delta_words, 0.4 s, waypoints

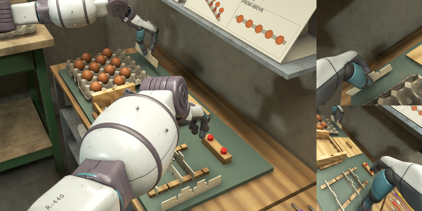R 79 627 703, 1 100 0, 63 0 78, 119, tips 21 -14 152, 30 130 154, 6 130 155. L -34 698 1377, 1 100 0, -89 1 -45, 0, tips 21 -50 153, 29 -68 155, 6 -68 154. Base. Camera 801, 1 58 81, 100 -2 0

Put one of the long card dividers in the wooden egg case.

R near 1t500500500i500500500 L left 9 up 30 near 88 tipright 1t501485495i500509496m500506497 B500500500
